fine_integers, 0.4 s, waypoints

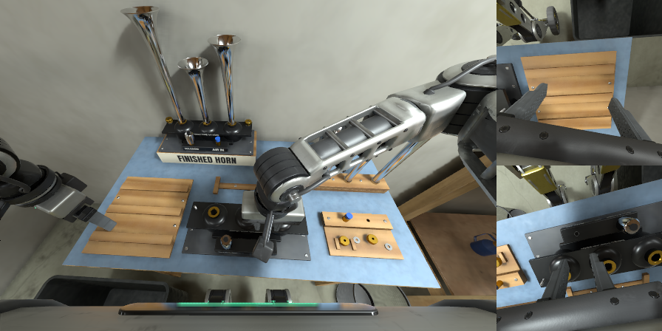R 250 -45 116, 0 0 -100, 5 100 0, 34. L 261 365 138, 0 0 -100, 34 94 0, 98. Base. Head 0 52. Camera 116 0 514, 62 0 -78, 0 -100 0
25008,-4502,11569,-775,-31397,21,3430,26149,36548,13786,-5383,-30944,-26,9849,0,0,0,1,9001

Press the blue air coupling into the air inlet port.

27824,-18495,10335,-774,-31390,102,3430,26141,36563,13779,-5380,-30945,-39,9849,-5,1,3,-1,8994
